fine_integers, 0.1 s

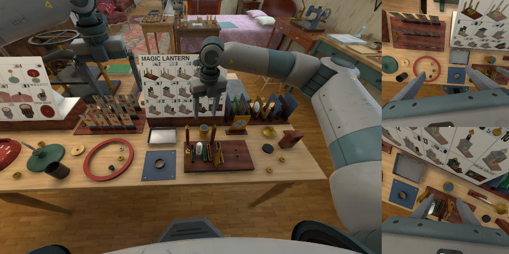R 567 -102 178, 0 0 -100, 23 -97 0, 72. L 583 219 309, 0 0 -100, 18 -98 0, 128. Base. Camera 133 -5 607, 65 -5 -76, -8 -100 0
56727,-10184,17831,-31174,-3652,68,7216,58325,21909,30864,31244,2825,29,12800,0,0,0

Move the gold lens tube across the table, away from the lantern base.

58720,-10881,11833,-30536,-7357,-50,7216,58335,21899,30867,31255,2825,24,12800,11,-1,-1
